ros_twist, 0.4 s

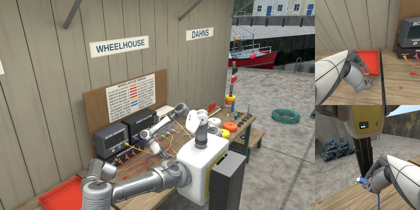R 431 -173 171, -43 -48 -77, -75 66 1, 2, tips 16 37 134, 18 61 135, 7 49 68, -11 46 60. L 499 344 252, 17 -38 -91, -91 -41 0, 16, tips 15 -28 134, 16 -74 135, 7 -47 80, -11 -44 71. Base. Camera -442 903 1168, 61 -69 -38, -76 -65 -3

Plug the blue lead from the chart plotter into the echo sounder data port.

right_twist: {linear: {x: 0.088, y: 0.118, z: 0.064}, angular: {x: -0.01, y: 0.00, z: 1.20}}
right_gripper: {position: 0.000}
right_thumb: {thumb_x: 0.000, thumb_y: 0.000, thumb_z: 0.000}
right_index: {index_x: 0.000, index_y: 0.000, index_z: 0.000}
right_middle: {middle_x: 0.000, middle_y: 0.000, middle_z: 0.000}
right_ring: {ring_x: 0.000, ring_y: 0.000, ring_z: 0.000}
left_twist: {linear: {x: 0.000, y: 0.001, z: -0.001}, angular: {x: 0.00, y: 0.00, z: 0.00}}
left_gripper: {position: 0.016}
left_thumb: {thumb_x: 0.000, thumb_y: 0.000, thumb_z: 0.000}
left_index: {index_x: 0.000, index_y: 0.000, index_z: 0.000}
left_middle: {middle_x: 0.000, middle_y: 0.000, middle_z: 0.000}
left_ring: {ring_x: 0.000, ring_y: 0.000, ring_z: 0.000}
cmd_vel: {linear: {x: 0.000, y: 0.000}, angular: {z: 0.000}}
